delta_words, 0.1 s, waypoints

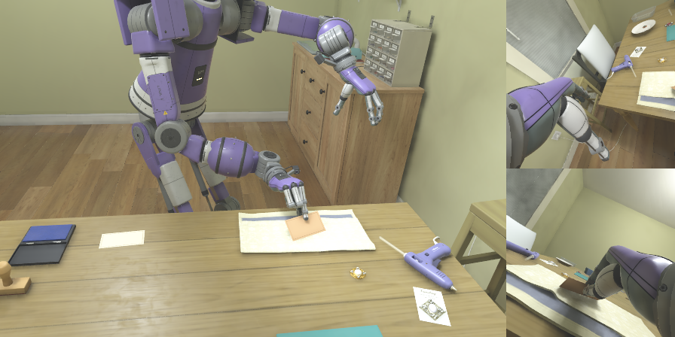R 151 572 817, 33 64 -70, 13 -76 -64, 0, tips 15 39 125, 17 51 126, 6 44 68, -10 41 61. L 308 378 1047, 0 100 0, -79 0 61, 96, tips 15 12 123, 21 -106 124, 4 -106 125, -13 -107 122. Camera 612, 2 47 88, 100 -3 0

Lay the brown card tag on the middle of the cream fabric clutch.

R right 0 open 1t501498499i500505500m500500503r500499502 L right 0
